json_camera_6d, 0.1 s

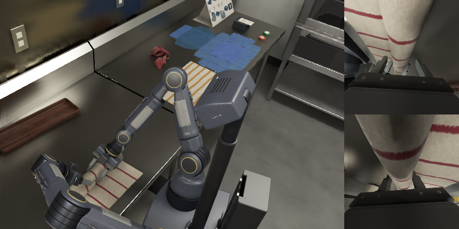R -332 253 1351, -61 76 23, 75 65 -12, 52. L -369 263 1291, 33 37 87, -84 -31 45, 78. Base. Camera 1160, 12 -73 -67
{"right": {"position": [-0.332, 0.253, 1.351], "rotation": [0.236, -0.098, 0.967, 0.752, 0.648, -0.118], "gripper": 0.052}, "left": {"position": [-0.369, 0.263, 1.291], "rotation": [-0.437, 0.876, -0.203, -0.835, -0.312, 0.454], "gripper": 0.078}, "base": [0.000, 0.000, 0.000]}

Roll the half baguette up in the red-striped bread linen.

{"right": {"position": [-0.329, 0.254, 1.349], "rotation": [0.176, -0.162, 0.971, 0.678, 0.735, 0.000], "gripper": 0.049}, "left": {"position": [-0.367, 0.264, 1.297], "rotation": [-0.358, 0.899, -0.252, -0.819, -0.174, 0.546], "gripper": 0.078}, "base": [0.000, 0.000, 0.000]}
